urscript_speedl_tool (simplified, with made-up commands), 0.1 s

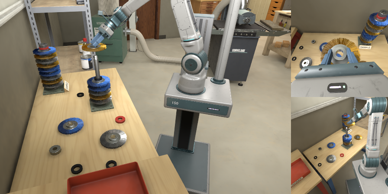R -291 345 1150, -69 64 -34, -45 0 89, 46. Base. Camera 730, 1 52 85, 100 -1 0

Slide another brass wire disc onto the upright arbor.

speedl(in_tool([-0.008, -0.131, 0.047, 0.12, -0.02, -0.10]), a=5)
rq_move(171)
set_base([0.000, 0.000, 0.00])
